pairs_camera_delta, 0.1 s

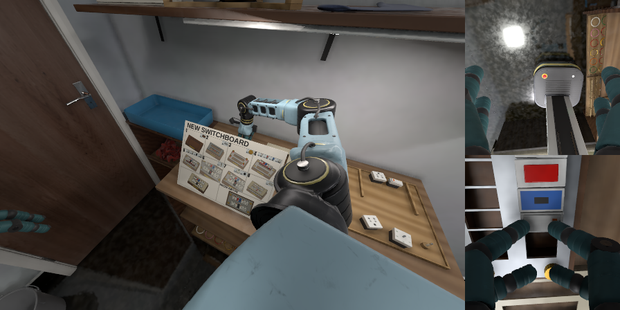R 69 -69 829, 2 66 75, 45 -68 58, 17, tips 19 -20 133, 19 13 131, -19 14 109, -19 -13 109. L -466 189 306, 0 70 72, 58 -58 57, 112, tips 19 66 131, 19 -66 131, -19 -66 131, -19 66 131. Base. Head -54 46. Camera 622, 0 -70 -72

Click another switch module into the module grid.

R: position x=-1 y=+0 z=+0 rotation rx=-0.4 ry=+0.3 rz=-0.5 grip=-1 thumb thumb_x=-1 thumb_y=+6 thumb_z=-3 index index_x=+0 index_y=+4 index_z=+0 middle middle_x=+0 middle_y=+0 middle_z=+0 ring ring_x=+0 ring_y=+0 ring_z=+0 | L: position x=+0 y=-1 z=+1 rotation rx=-0.1 ry=+0.0 rz=+0.0 | base forward=+0 left=+0 turn_left=+0.0 | head pan=+0.2 tilt=+0.0
